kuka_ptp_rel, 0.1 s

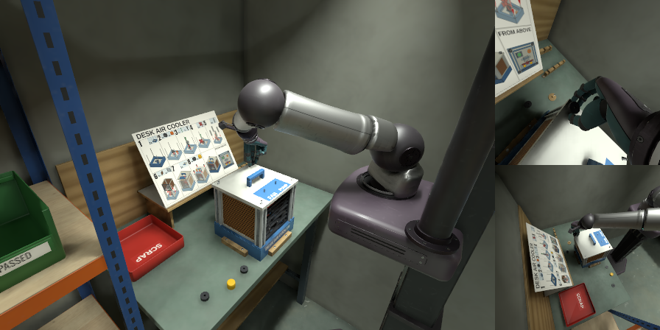R joints -45 71 -67 96 -139 -39 -127, 570 -95 252, 0 0 -100, 22 -97 0, 23, tips 14 25 124, 24 64 126, 6 61 126, -10 40 66, -22 39 60. Torso joints 922. Base. Camera -22 684 735, 55 -70 -46, -78 -62 1

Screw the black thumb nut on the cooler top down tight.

PTP_REL {A1 2.78, A2 1.73, A3 -1.07, A4 -5.26, A5 0.25, A6 -9.16, A7 9.70}
GRIP(5.2)
SET_thumb({thumb_x 0.7, thumb_y 7.3, thumb_z -2.0})
SET_index({index_x -0.1, index_y -3.1, index_z -1.1})
SET_middle({middle_x 0.0, middle_y -3.6, middle_z -1.5})
SET_ring({ring_x 0.1, ring_y -0.4, ring_z -2.8})
SET_little({little_x 0.3, little_y -0.1, little_z -1.3})
